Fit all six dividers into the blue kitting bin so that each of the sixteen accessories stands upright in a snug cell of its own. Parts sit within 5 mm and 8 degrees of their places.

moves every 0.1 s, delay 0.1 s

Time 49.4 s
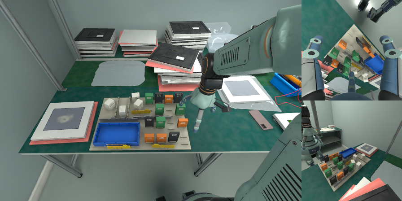C549 R549622336500600501403500474142t500418647i571541647m429541647e546509266

hold
B501501499
B502505497
B504510494
B506515491
B507520487
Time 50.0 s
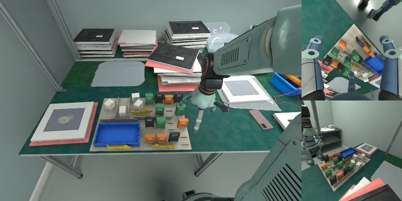C549 R549623336500600501403500474142t500418647i571541647m429541647e545509266

B509524485
B511527483
B512530481
B513533479
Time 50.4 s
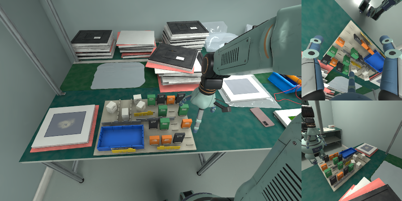C549 R549622336500600501403500474142t500418647i571541647m429541647e546509266

B514534478
B515536476
B515536477
B514536477
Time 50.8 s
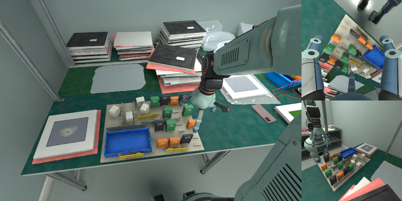C549 R549622336500600501403500474142t500418647i571541647m429541647e546509266

B514536477
B514534478
B513532480
B512529481
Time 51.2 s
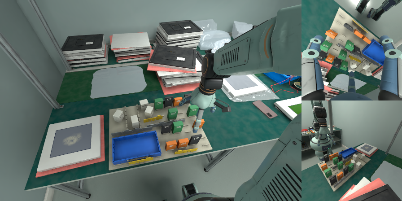C549 R549622336500600501403500474142t500418647i571541647m429541647e546509266

B510526483
B509522486
B507518488
B505514491
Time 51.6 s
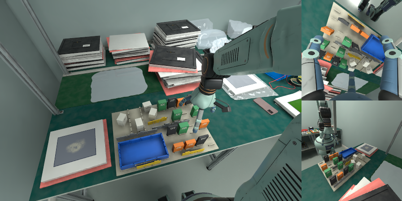C549 R549622336500600501403501474142t500418647i571541647m429541647e546509266

B503509494
B502504498
hold
hold
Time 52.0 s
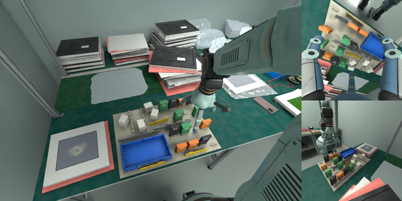C549 R549622336500600501403501474142t500418647i571541647m429541647e546509266

hold
hold
hold
hold
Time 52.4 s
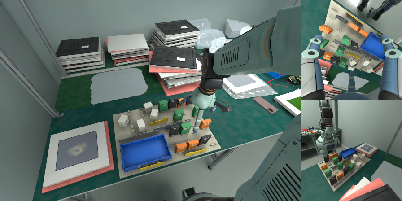C549 R549622336500600501403500474142t500418647i571541647m429541647e546509266

hold
R500504499e500504500
R500512499e500512500
R500520498e500520500
R500524499500500500500e500524501
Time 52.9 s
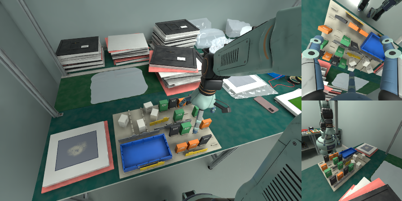C549 R549623336500600501403500474142t500418647i571541647m429541647e546509266

R500523500e500523501
R500520501e500521500
R500519501e500520499
R500517501e500520499
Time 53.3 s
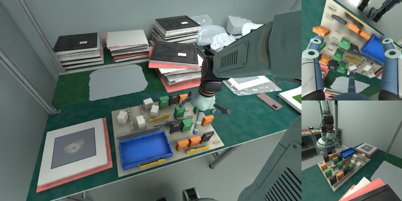C549 R550624335500600501403501474142t500418647i571541647m429541647e546510266

R500518501e500520499
R500516501e500519498
R500511501e500516496
hold
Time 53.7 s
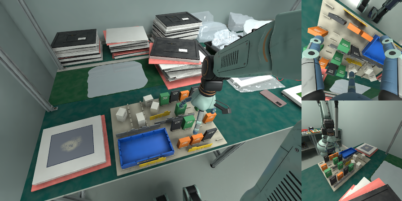C549 R550623335500600501403501474142t500418647i571541647m429541647e546510265

hold
hold
hold
hold
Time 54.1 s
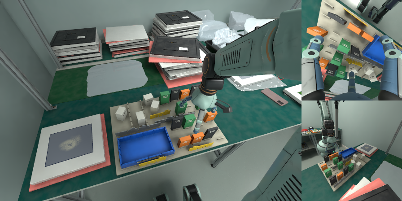C549 R550622335500600501403501474142t500418647i571541647m429541647e546510264

R499495499t500509500i492495500m508495500
R497489500500498500500t500512500i490494500m510494500
R489486500500493500500t500511500i491495500m509495500
R479488500500487500500t500508499i491495499m509495499
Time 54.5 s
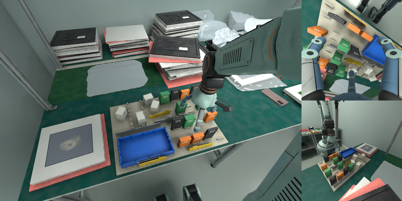C549 R549620335500600501404501473131t500426647i564537647m436537647e546509263

R469497500500480500500t500506500i491495500m509495500
R462508500500476501500t500505500i491495500m509495500
R455514500500473501500t500506500i490494500m510494500
R452516500500470501500t500507500i490494500m510494500
